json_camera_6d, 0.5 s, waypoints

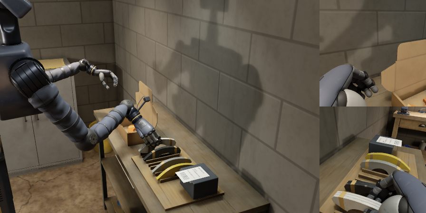R -8 165 1550, 51 73 46, 39 28 -88, 10, tips 15 36 125, 21 61 125, 4 60 125, -13 59 122, -28 58 109. L -289 -123 1913, 41 88 -23, -91 39 -11, 26, tips 15 -26 124, 21 -67 126, 4 -67 125, -12 -68 122, -28 -70 109. Base. Camera 809, 0 -93 -37
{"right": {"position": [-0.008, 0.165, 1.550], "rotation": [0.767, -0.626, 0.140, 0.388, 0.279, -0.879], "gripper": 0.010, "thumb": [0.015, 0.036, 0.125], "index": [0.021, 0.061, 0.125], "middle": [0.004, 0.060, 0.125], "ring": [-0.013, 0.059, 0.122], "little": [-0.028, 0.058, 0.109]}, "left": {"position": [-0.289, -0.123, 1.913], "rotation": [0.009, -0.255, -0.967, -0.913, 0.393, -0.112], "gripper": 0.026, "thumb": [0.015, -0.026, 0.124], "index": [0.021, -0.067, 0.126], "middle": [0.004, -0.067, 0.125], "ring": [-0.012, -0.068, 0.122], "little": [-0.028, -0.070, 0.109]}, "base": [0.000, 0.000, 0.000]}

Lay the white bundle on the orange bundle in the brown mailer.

{"right": {"position": [-0.075, 0.106, 1.526], "rotation": [0.578, -0.738, 0.348, 0.651, 0.159, -0.742], "gripper": 0.000, "thumb": [0.018, 0.059, 0.116], "index": [0.020, 0.050, 0.121], "middle": [0.005, 0.053, 0.122], "ring": [-0.012, 0.055, 0.120], "little": [-0.027, 0.058, 0.109]}, "left": {"position": [-0.289, -0.123, 1.912], "rotation": [0.008, -0.255, -0.967, -0.913, 0.393, -0.111], "gripper": 0.026, "thumb": [0.015, -0.026, 0.125], "index": [0.021, -0.067, 0.125], "middle": [0.004, -0.066, 0.125], "ring": [-0.012, -0.068, 0.122], "little": [-0.028, -0.070, 0.109]}, "base": [0.000, 0.000, 0.000]}
